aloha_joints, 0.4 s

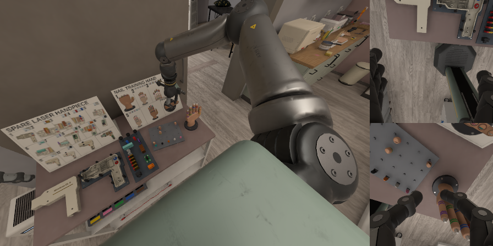R joints 113 34 -133 88 -62 18 -157, 596 -292 220, 2 -4 -100, 47 -88 4, 24, tips 0 -22 145, 23 102 129, 0 20 146, -23 102 129. L joints -17 134 23 124 -64 34 -123, 427 340 390, 0 0 -100, 0 -100 0, 126, tips 0 76 145, 23 -74 147, 0 -74 147, -23 -74 147. Torso joints 818. Base. Head -35 53. Camera 116 -41 746, 49 -34 -80, -57 -82 0
[-0.294, 2.340, 0.404, 2.157, -1.115, 0.589, -2.139, 1.00, 0.000, 0.076, 0.145, 0.023, -0.074, 0.147, 0.000, -0.074, 0.147, -0.023, -0.074, 0.147, 1.979, 0.595, -2.319, 1.528, -1.089, 0.316, -2.737, 0.19, 0.000, -0.022, 0.145, 0.023, 0.102, 0.129, 0.000, 0.020, 0.146, -0.023, 0.102, 0.129, 0.818, 0.000, 0.000, 0.000, -0.609, 0.926]

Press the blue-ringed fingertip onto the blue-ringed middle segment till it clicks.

[-0.294, 2.339, 0.404, 2.157, -1.114, 0.588, -2.139, 1.00, 0.000, 0.076, 0.145, 0.023, -0.074, 0.147, 0.000, -0.074, 0.147, -0.023, -0.074, 0.147, 1.790, 0.560, -2.342, 1.448, -0.953, 0.209, -2.795, 0.20, 0.000, -0.022, 0.145, 0.023, 0.102, 0.130, 0.000, 0.020, 0.146, -0.023, 0.102, 0.130, 0.818, 0.000, 0.000, 0.000, -0.608, 0.926]
